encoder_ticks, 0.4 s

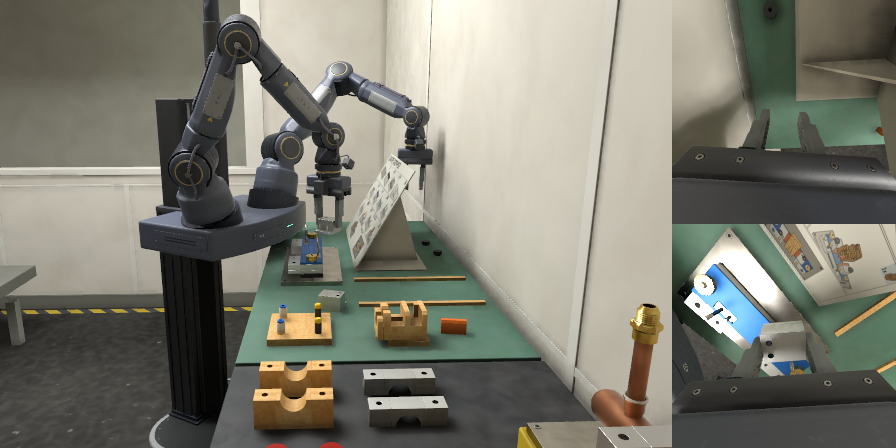R joints -28 35 4 115 -28 44 -31, 364 -35 129, 1 0 -100, 100 -9 1, 50. L joints 60 30 50 95 -46 67 -63, 434 416 162, 0 0 -100, -93 -38 0, 35. Torso joints 582. Base. Camera 1017 -1212 449, -46 86 -24, 88 47 0
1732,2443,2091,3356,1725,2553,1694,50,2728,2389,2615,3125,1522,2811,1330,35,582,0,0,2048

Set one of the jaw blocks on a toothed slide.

1691,2421,2201,3423,1693,2571,1535,40,2728,2390,2615,3125,1522,2810,1330,35,582,0,0,2048
